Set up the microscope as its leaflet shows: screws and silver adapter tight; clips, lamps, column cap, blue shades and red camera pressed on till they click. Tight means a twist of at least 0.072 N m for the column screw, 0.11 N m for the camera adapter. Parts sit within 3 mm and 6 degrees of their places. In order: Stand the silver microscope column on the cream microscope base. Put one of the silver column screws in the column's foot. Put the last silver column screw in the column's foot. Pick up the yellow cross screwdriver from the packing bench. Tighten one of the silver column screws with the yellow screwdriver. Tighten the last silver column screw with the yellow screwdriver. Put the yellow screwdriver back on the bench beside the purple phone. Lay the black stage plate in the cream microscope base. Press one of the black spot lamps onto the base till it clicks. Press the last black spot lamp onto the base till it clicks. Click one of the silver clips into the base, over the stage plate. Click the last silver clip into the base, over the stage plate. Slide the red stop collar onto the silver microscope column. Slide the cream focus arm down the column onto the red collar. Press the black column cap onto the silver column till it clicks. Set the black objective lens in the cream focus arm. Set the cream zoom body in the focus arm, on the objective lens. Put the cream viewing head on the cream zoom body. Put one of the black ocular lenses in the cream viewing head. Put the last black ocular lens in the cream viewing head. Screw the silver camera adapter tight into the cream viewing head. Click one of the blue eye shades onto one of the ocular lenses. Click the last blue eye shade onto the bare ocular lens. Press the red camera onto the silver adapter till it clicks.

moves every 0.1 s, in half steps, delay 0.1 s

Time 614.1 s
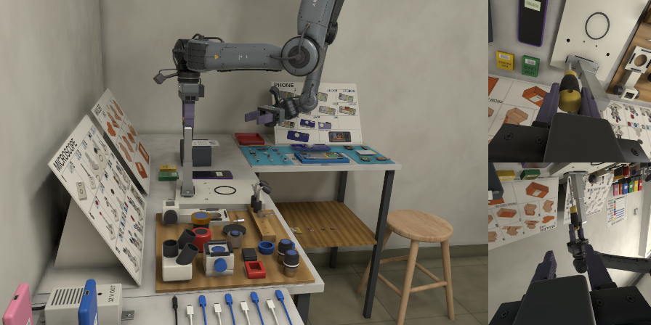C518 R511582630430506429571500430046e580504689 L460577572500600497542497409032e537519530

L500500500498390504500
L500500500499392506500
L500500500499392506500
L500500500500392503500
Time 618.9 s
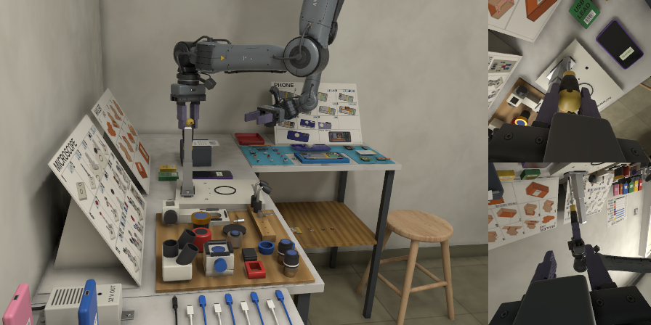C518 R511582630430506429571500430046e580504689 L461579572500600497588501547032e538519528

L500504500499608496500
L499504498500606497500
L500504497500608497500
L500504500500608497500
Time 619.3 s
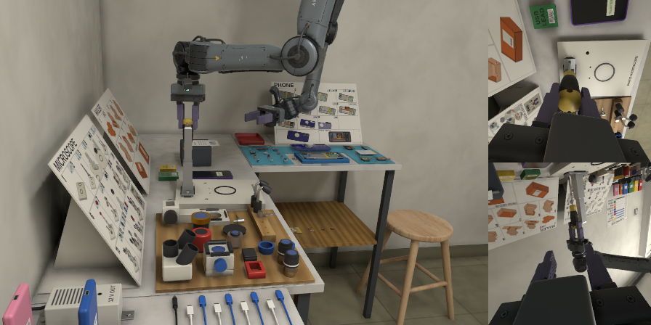C518 R511582630430506429571500430046e580504689 L461579572501600496598498479032e536518530

L500504500500608497500
L500504500502608496500
L500504500502608496500
L500504500502608496500
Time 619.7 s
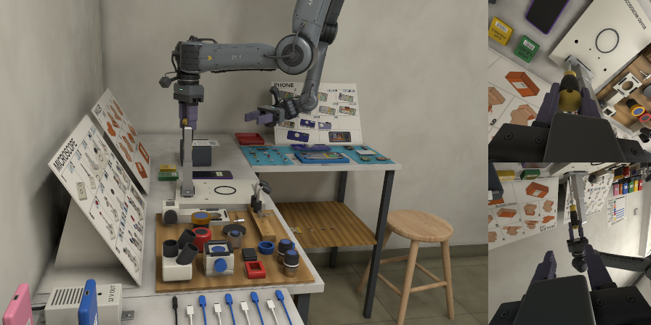C518 R511582630430506429571500430046e580504689 L460579572501600496543496410032e531517532

L502504499502608496500
L502504499502608496500e490498498
L500504500502600496500e502502496
L502504499500562497500
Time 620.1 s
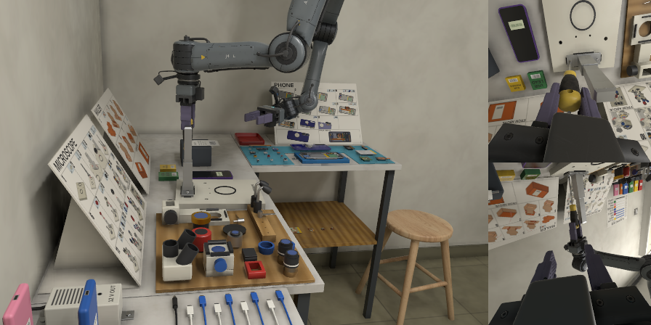C518 R511582630430506429571500430046e580504689 L460579572500600496474496403032e528517532

hold
L502504499500504500500
hold
L502502499
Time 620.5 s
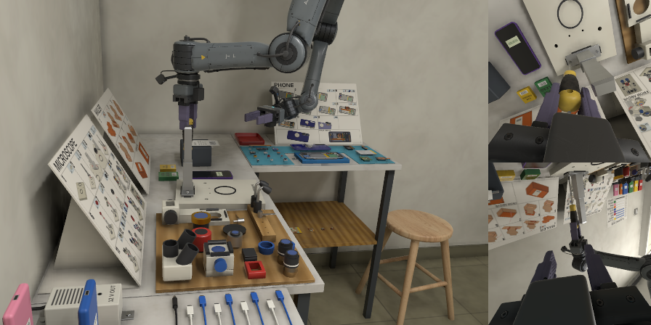C518 R511582630430506429571500430046e580504689 L460579572500600496457497410032e528517532

L502494499
L500488500500494500500e519502513
L498488501500456500500e525504505
L500496500500418503500
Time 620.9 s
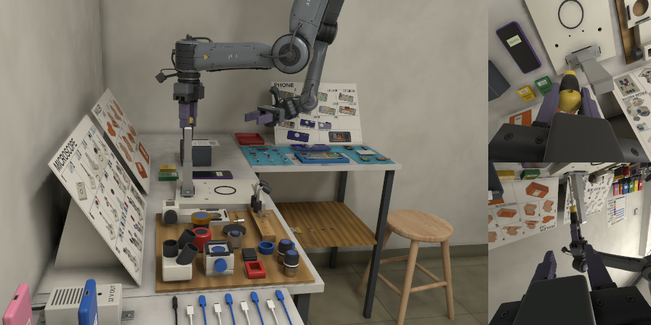C518 R511582630430506429571500430046e580504689 L460577572501600496470497405032e532517534

L502500499499402506500
L500500497499398506500
L500498500500398503500
L498498501500396503500
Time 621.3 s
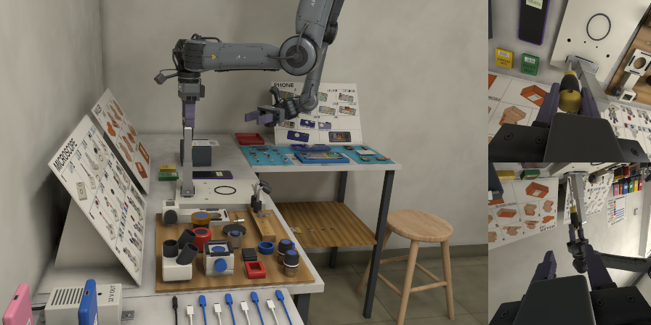C518 R511582630430506429571500430046e580504689 L461577572501600497545497411032e536518531

L500500500498398504500
L500500500498406504500
L500500500500440503500
hold
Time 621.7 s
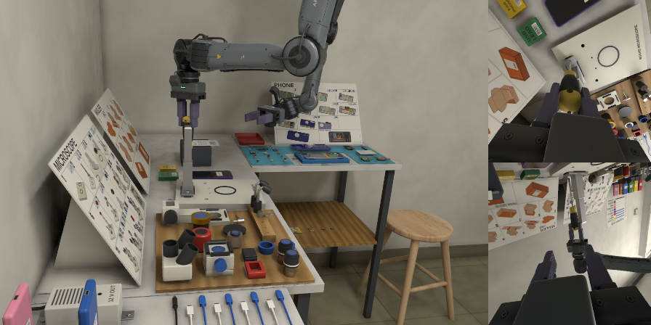C518 R511582630430506429571500430046e580504689 L461577572501600496590498456032e537519530

hold
hold
L499502498
L499506498
L499508498
